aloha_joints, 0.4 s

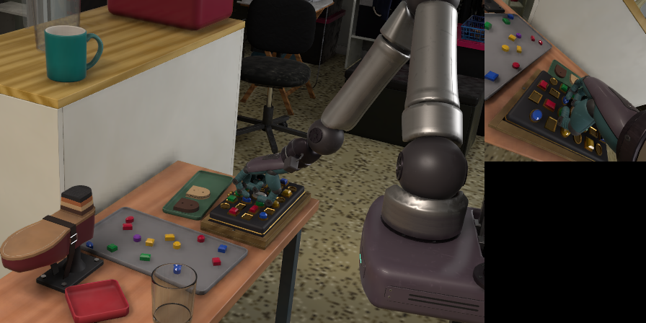R joints 83 45 36 127 -21 -20 -27, 392 -260 829, 13 -4 -99, 96 -26 14, 7, tips 17 33 102, 17 66 107, 6 44 74, -10 40 66, -21 40 59. Torso joints 665. Camera 209 1179 1584, 14 -90 -41, -98 -18 8
[1.456, 0.790, 0.629, 2.217, -0.372, -0.352, -0.464, 0.07, 0.017, 0.033, 0.102, 0.017, 0.066, 0.107, 0.006, 0.044, 0.074, -0.010, 0.040, 0.066, -0.021, 0.040, 0.059, 0.665]

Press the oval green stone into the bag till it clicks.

[1.456, 0.792, 0.632, 2.215, -0.373, -0.350, -0.462, 0.10, 0.018, 0.030, 0.106, 0.018, 0.063, 0.106, 0.006, 0.044, 0.072, -0.010, 0.041, 0.065, -0.021, 0.040, 0.058, 0.664]
